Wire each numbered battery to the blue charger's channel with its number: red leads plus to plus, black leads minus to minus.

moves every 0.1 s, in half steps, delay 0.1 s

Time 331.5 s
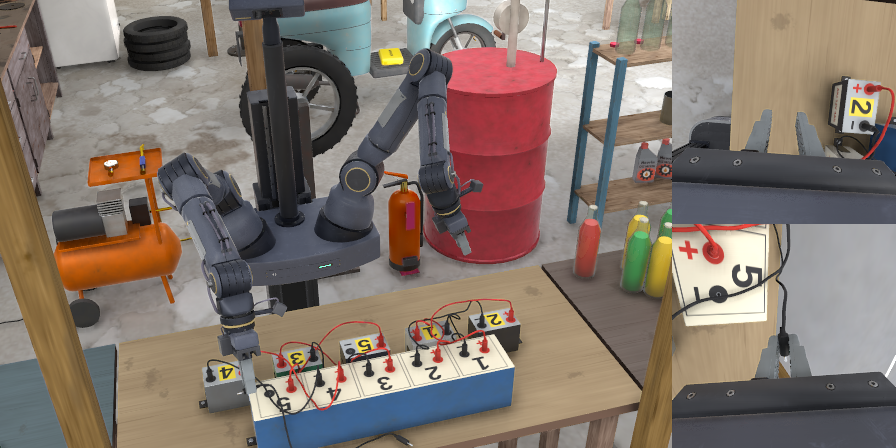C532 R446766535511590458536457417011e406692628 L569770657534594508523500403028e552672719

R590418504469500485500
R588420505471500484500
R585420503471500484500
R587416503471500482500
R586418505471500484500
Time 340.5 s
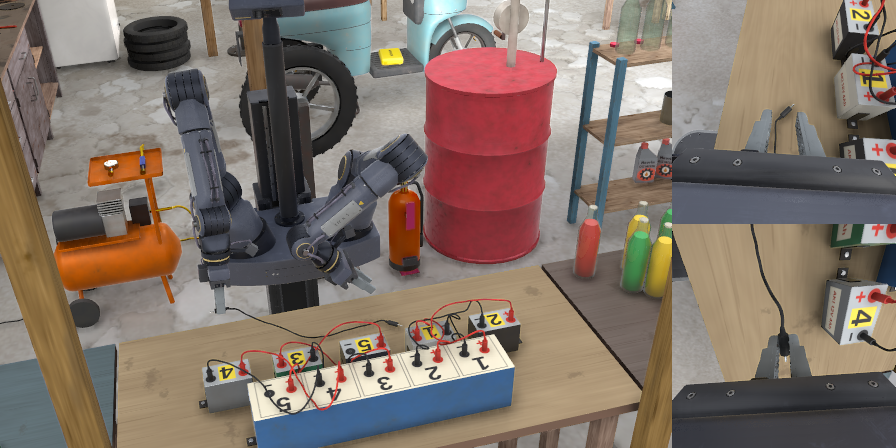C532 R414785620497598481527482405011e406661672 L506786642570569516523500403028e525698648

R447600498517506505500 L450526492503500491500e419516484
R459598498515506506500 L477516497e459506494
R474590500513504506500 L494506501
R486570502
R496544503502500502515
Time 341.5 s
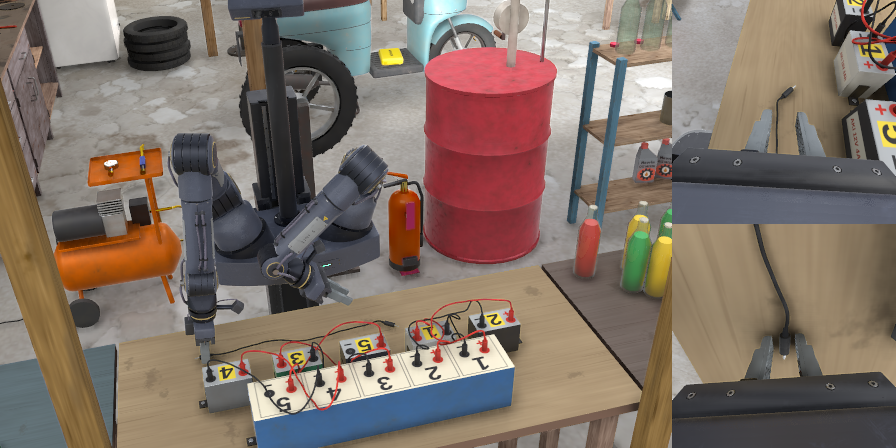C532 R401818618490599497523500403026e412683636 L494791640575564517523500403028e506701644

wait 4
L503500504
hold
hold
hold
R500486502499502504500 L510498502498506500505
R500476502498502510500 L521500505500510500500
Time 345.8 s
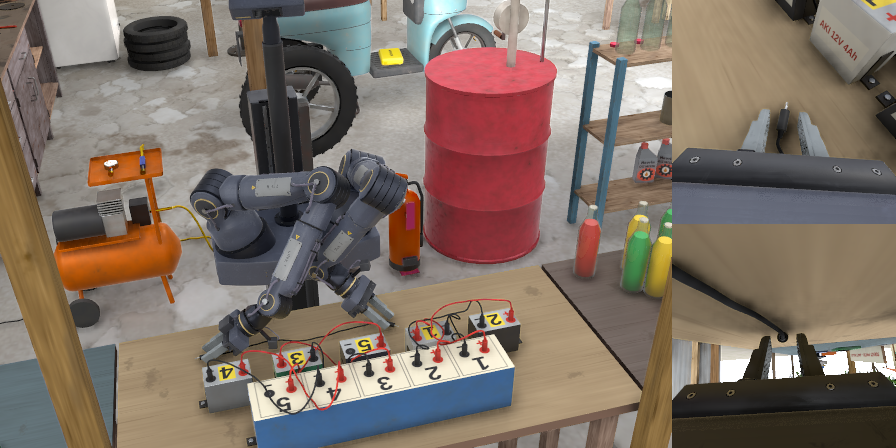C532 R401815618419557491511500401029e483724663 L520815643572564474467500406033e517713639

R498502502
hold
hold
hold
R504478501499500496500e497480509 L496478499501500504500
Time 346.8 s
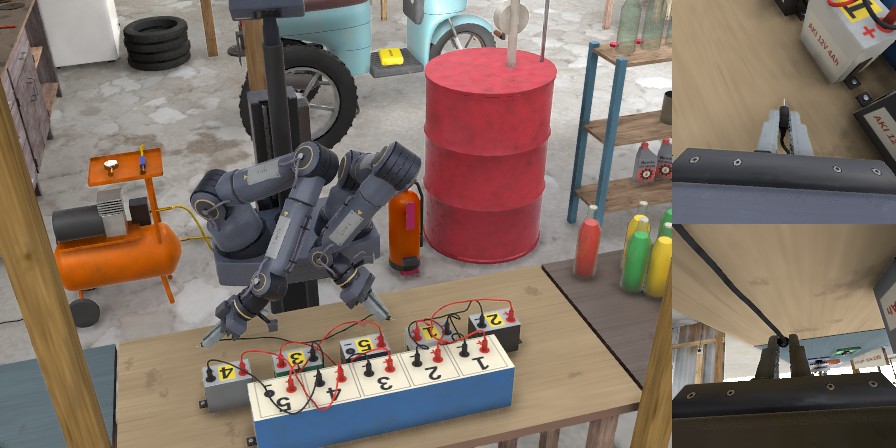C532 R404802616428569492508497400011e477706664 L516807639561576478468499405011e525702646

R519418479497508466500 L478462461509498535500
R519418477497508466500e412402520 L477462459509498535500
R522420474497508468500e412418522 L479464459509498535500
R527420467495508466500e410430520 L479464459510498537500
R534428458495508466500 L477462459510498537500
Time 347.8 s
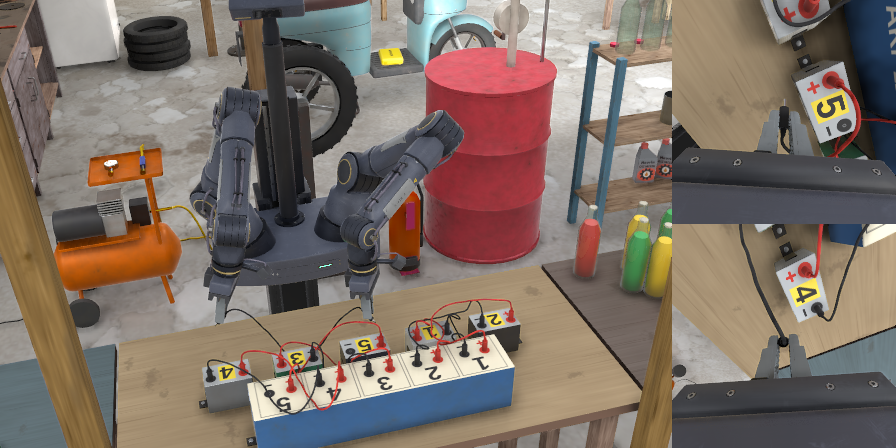C532 R422768593481598494489492401011e435669664 L505787616502600496474497404011e552693668

R555498423496508464500e479524441 L477462457509498535500
R555500423494508464500 L477464457509498535500
R557500422494508464500 L475466455510496537500
R555500423497508466500 L475474453510496537500
R555504423497508466500 L476488451509498535500
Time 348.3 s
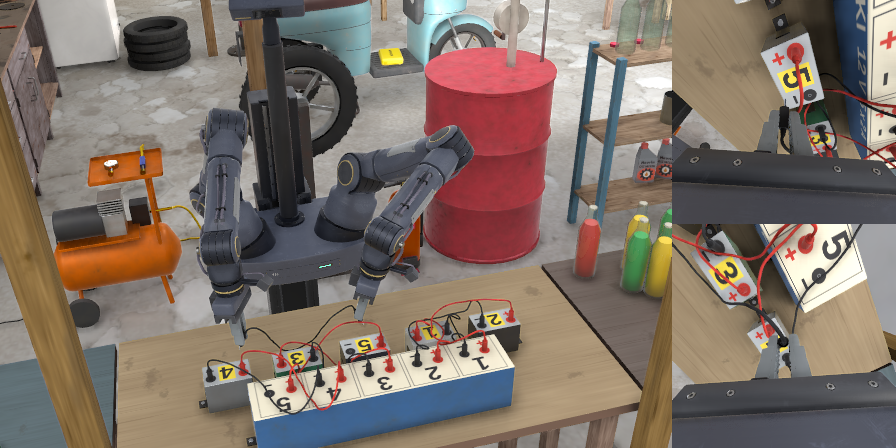C532 R437768572511599492480494402011e429675649 L499778604470595505477498403011e559702666

R555514423494508464500 L477506453509498535500
R548532434494508464500e485550440 L481528467509498535500
R538548448497508468500 L485544484509496533500
R524552472496506476500 L491546497506498527500
R509546491498504484500 L494540501505498517500
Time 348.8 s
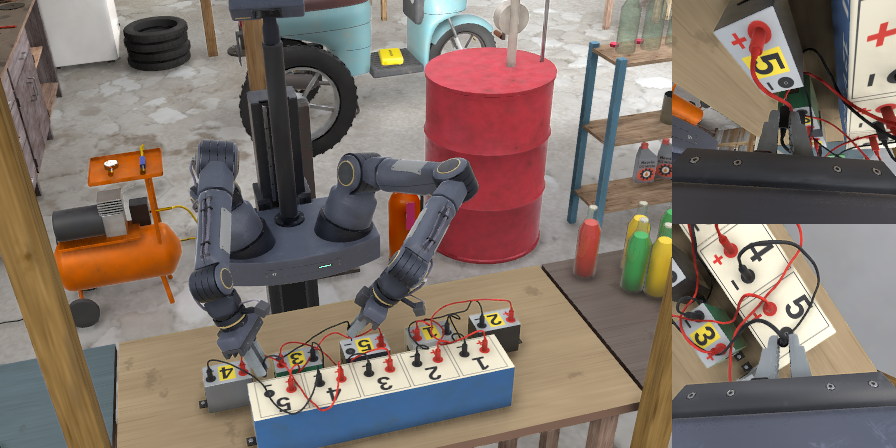C532 R448773555537592488473499404011e424687634 L495782595444582511479500402011e561720658

R503528504 L496524503501498508500
hold
hold
hold
R503500504
R507502505500500498500
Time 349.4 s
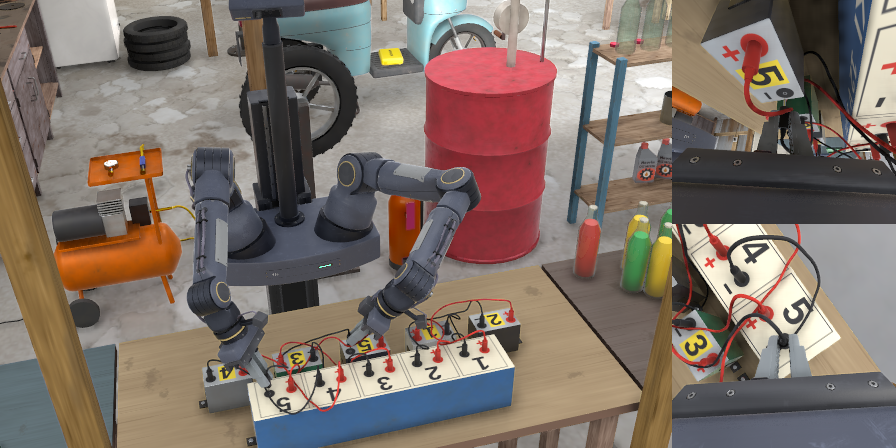C532 R450780554543589487471500404011e422689631 L494788595438577512480499402011e563726658

R507506505
R498510502
R481508497
R464502491
R451498485
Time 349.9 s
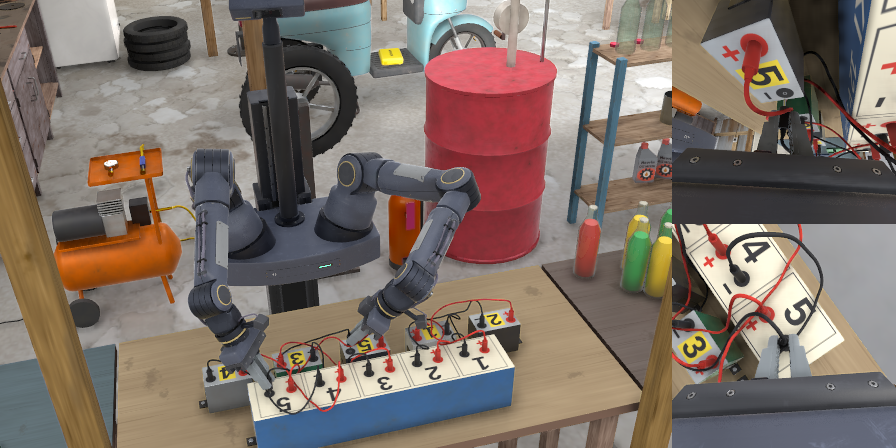C532 R450782554544589487471500404011e421690630 L494788595438577512480500402011e563726658

R451496485
R481498495
R518498509
R541496516
R543494518
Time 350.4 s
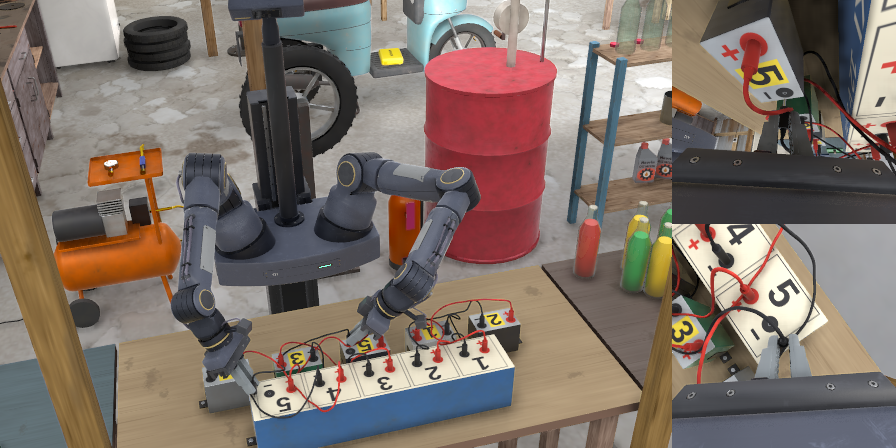C532 R442782551544589487471500404011e418691629 L494788595438577512480500402011e563726658

R528496512
Re512502502
hold
hold
R500498502 L500502502
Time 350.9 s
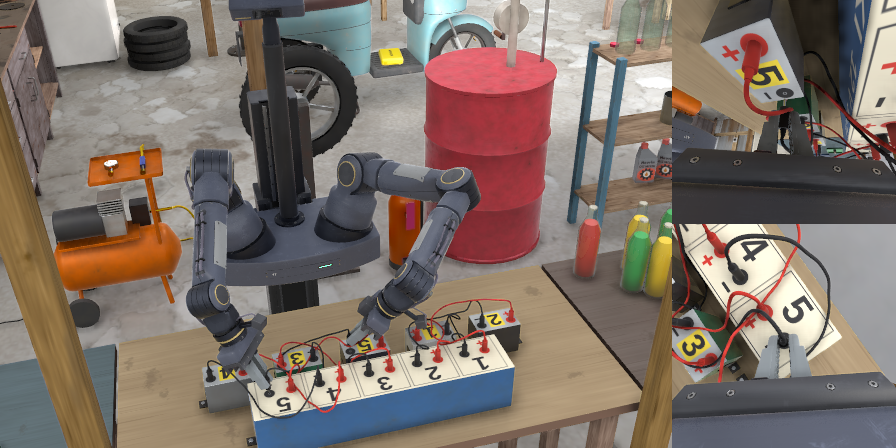C532 R449781554544589486471500404011e422690630 L494788595438577512480500402011e563726658

L500508502
R500502502 L500512502
R498508502 L500514502
R498510502 L500518502e501520496
R498508502 L501524504500502498500
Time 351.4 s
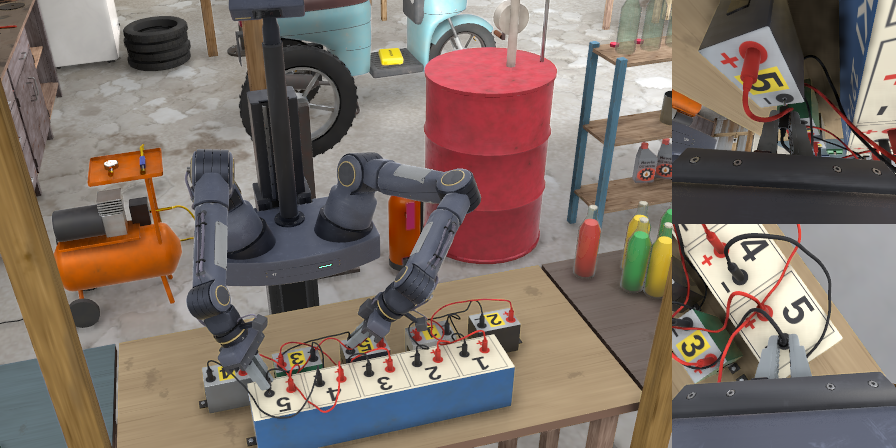C532 R450782554544589487471500404011e422690630 L494790595438577512480500402011e563727658

R498508502 L503528504501502496500
R498510502 L503530506501500494500
R498508502500500502500 L503526506
hold
hold
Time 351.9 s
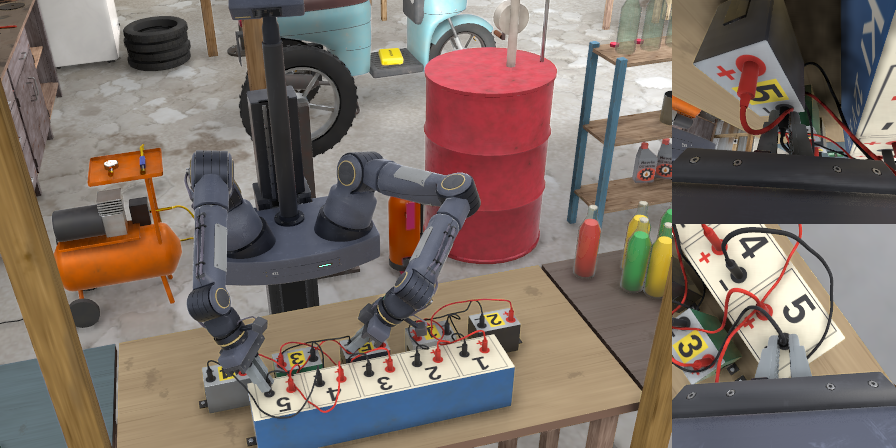C532 R450783554544589486471500404011e422691629 L494794595438577512480500402011e563730657

R497516505
R495526507503500504500
R493534507505498507500
R493540509
R493534509505500507500
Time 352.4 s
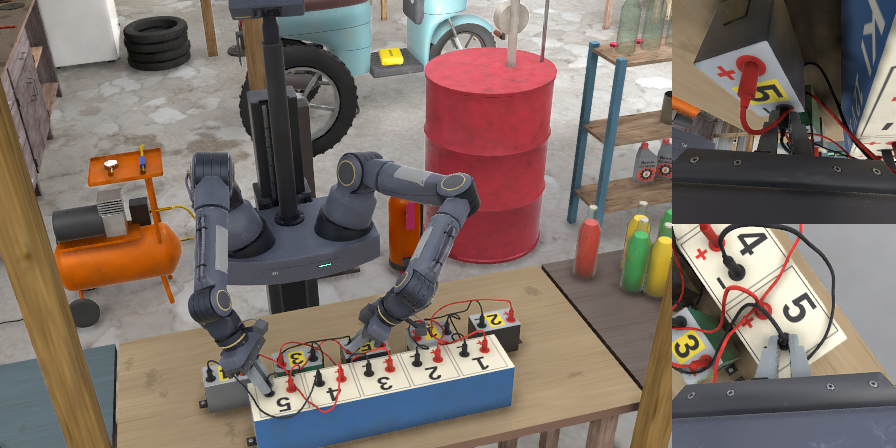C532 R450785554543589486471499404011e422692629 L494794595438577512480500402011e563730657

hold
hold
R493532509 L503520504
R495516507502500502500 L500508502502500498500
R496500503500500500500 L500498500500500500500
R498496502500500500500 L498496500
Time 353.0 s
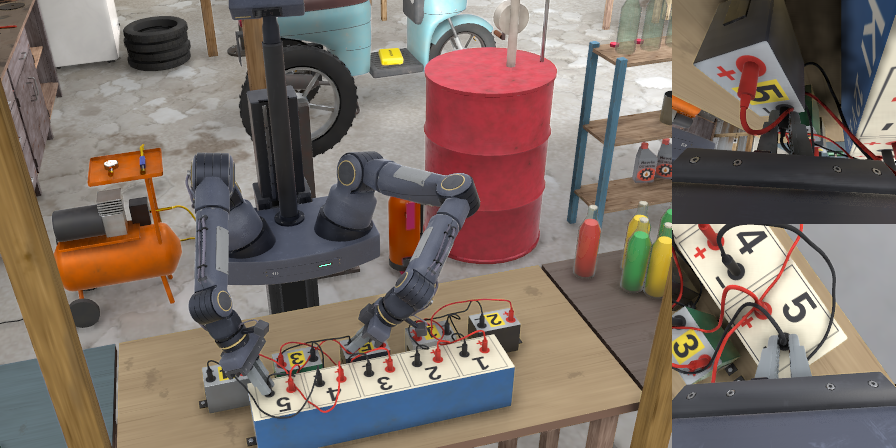C532 R450785554543589486471499404011e422692629 L494794595437577513480500402011e563730657

R498496502500500500500
hold
hold
R498496502500500500513 L498496502498500500513
R498498502 L498498500
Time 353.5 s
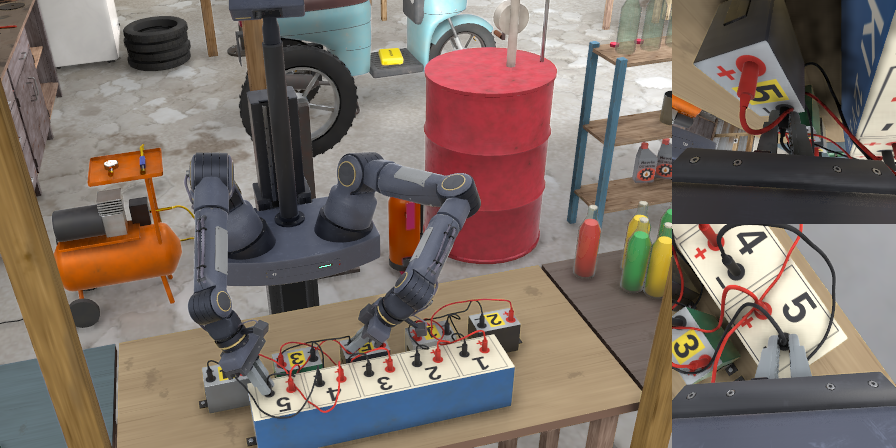C532 R450785554543589486471500404011e421692629 L494794595438577513480500402011e563730657

hold
hold
L501500504
hold
hold
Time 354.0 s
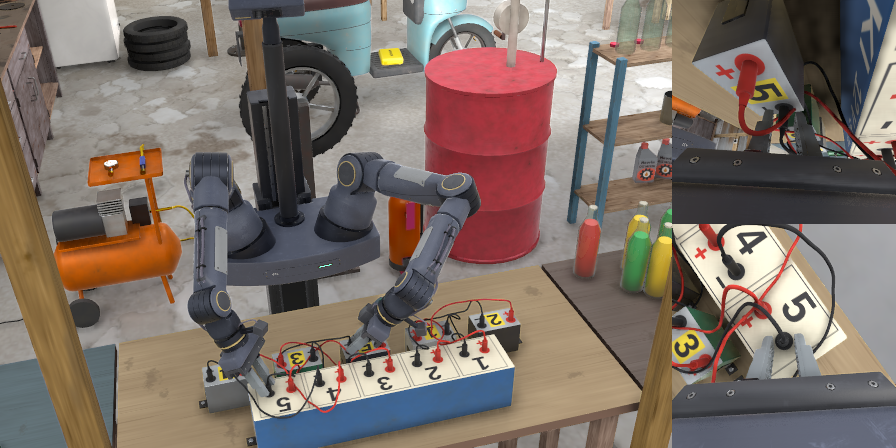C532 R450785554543589486471500404024e421691629 L494793595438577512480499402024e563730657

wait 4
R490476504 L512478498
R479448507 L524452496
R471420511e488466528 L530424495
R468406513e487462532 L530406495
R466400513e483462533 L526394496
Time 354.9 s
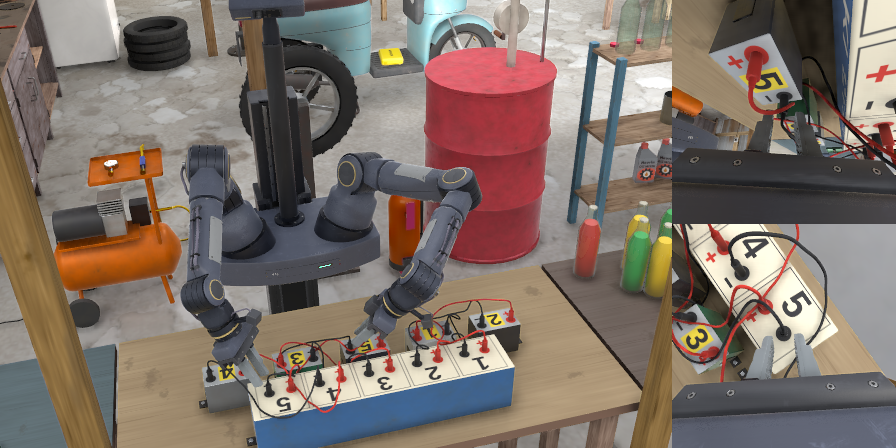C532 R446776555544589486471500404024e419687633 L498785594438577512480499402024e564725659

R467404511500500500540e482468529 L522396497502500500540
R475422508500500500540e487478522 L522398497500500500540
R481446507500500500540 L526406496500500502540
R491472505500500500540 L534434495500500502540
R496488503500500500540 L536462494500500500540
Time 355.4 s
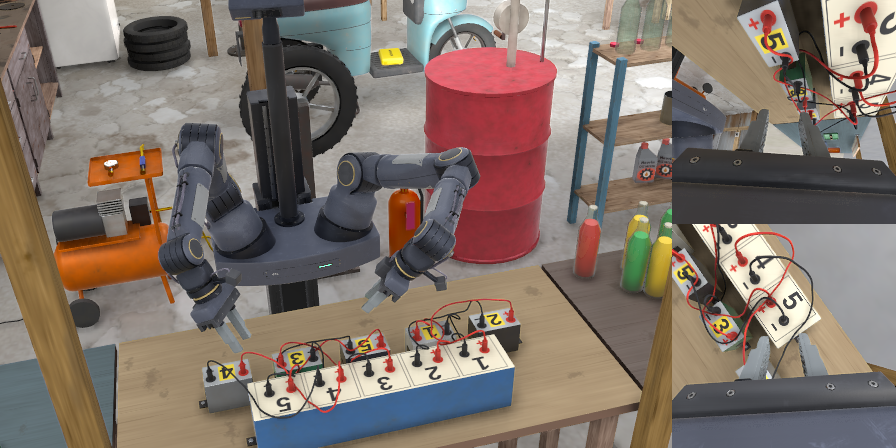C532 R439755557543589486471499404034e415678640 L504760593438577512480499402035e562714662

R500498502500500500540 L522486499500500500540
R500500502500500500540 L508494501500500500539
R498500502500500500529
hold
hold
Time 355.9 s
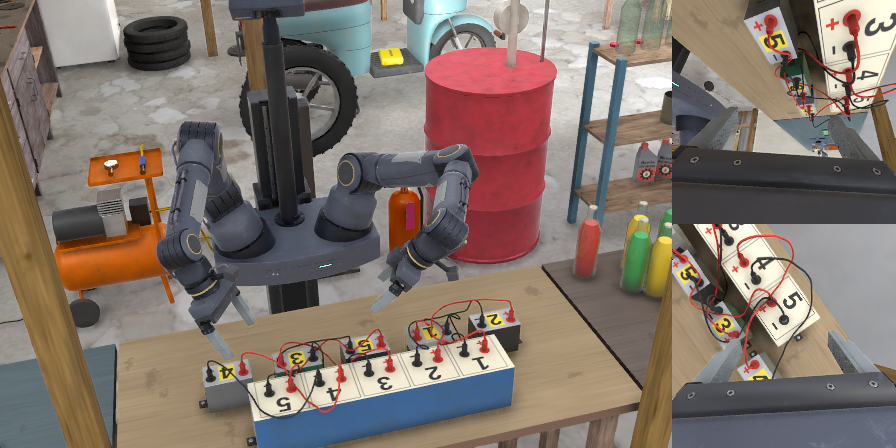C532 R439753557543589486471499404103e415678641 L510753592437577512480499402107e562712662

hold
hold
hold
hold
hold
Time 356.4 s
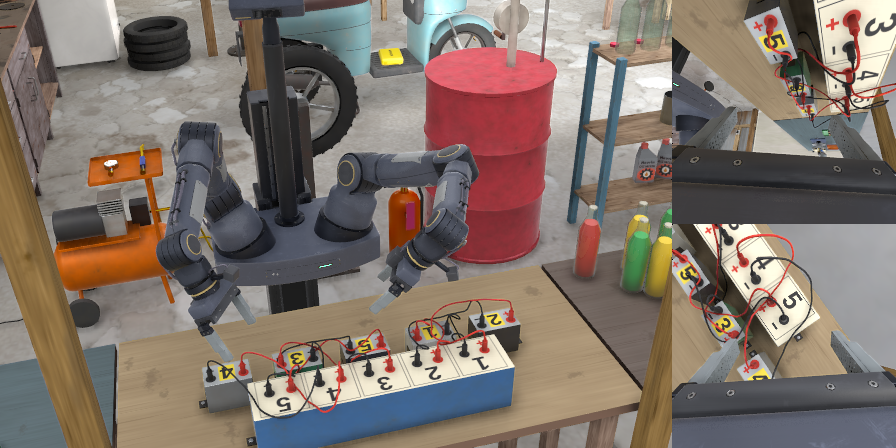C532 R438753557543589486471499404110e415678641 L510753592437577512480500402110e562712662

hold
hold
hold
hold
hold
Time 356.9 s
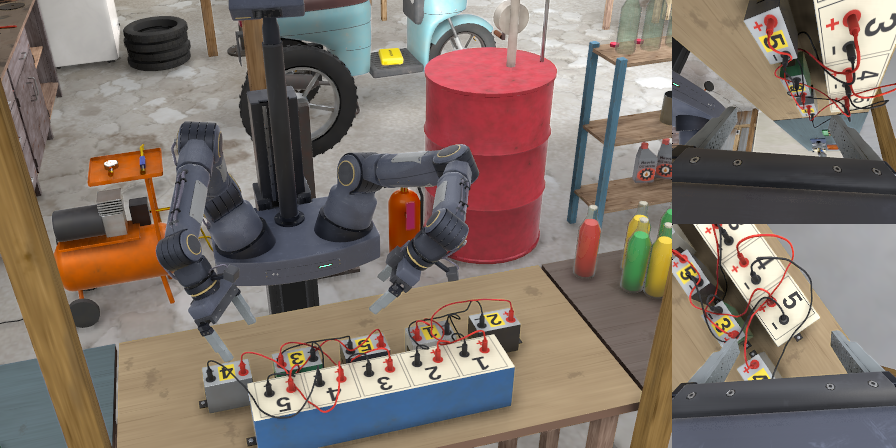C532 R438753557543589486471499404110e415678641 L510753592437577512480500402110e562712662

done
